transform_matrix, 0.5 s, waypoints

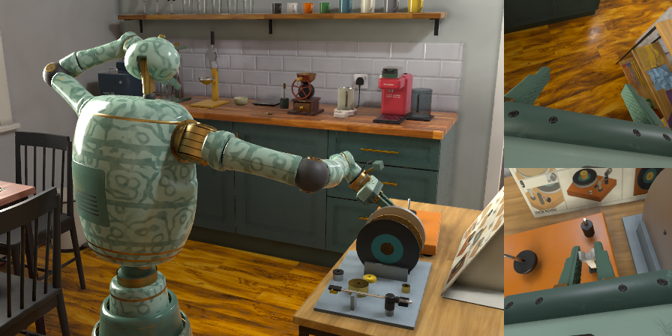R 555 -568 118, 33 -70 -63, -91 -41 -1, 20. L 410 320 442, 66 -16 -73, -24 -97 -1, 110. Base. Camera -886 -1412 724, 68 68 -28, 71 -71 -1
right matrix: 0.251 -0.912 0.325 0.555 -0.579 -0.411 -0.704 -0.568 0.776 -0.012 -0.631 0.118; gripper: 0.020
left matrix: 0.710 -0.238 0.663 0.410 -0.178 -0.971 -0.158 0.320 0.681 -0.005 -0.732 0.442; gripper: 0.110
base: 0.000 0.000 0.000

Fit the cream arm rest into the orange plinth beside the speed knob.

right matrix: 0.249 -0.912 0.327 0.555 -0.579 -0.411 -0.704 -0.568 0.776 -0.014 -0.631 0.106; gripper: 0.000
left matrix: 0.710 -0.238 0.663 0.410 -0.178 -0.971 -0.158 0.320 0.682 -0.006 -0.732 0.442
